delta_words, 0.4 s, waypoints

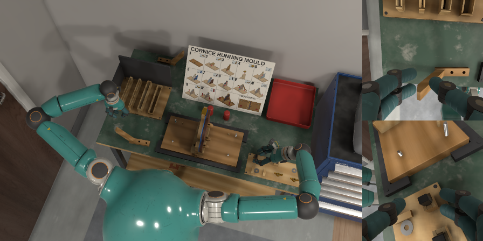R 309 1657 613, -66 73 19, 54 29 79, 44, tips 0 -31 146, 12 30 147, -12 30 146. L -344 1542 788, 0 100 0, 97 0 -26, 16, tips 0 17 146, 12 -16 147, -12 -16 147. Base. Camera 1718, -3 90 44, 100 3 0

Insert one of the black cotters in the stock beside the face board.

R down 12 tipaway 0 close 1t500500500i500500500m500500501 L right 0 close 1t500499500i500500500m500501499 B500500500
